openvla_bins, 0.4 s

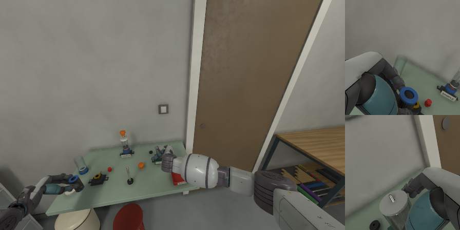R -93 287 875, -61 37 70, 62 -33 71, 119, tips 22 -13 152, 34 128 154, 9 130 154. L -504 342 581, 47 32 82, 79 27 -55, 28, tips 21 -31 153, 30 -82 154, 6 -78 154. Camera 707, 0 -91 -42

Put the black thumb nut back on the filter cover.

136 93 106 106 128 82 204 128 139 128 128 118 128 128 117 128 128 128 128 128 128 128 28 128 128 128 128 128 128 128 128 128
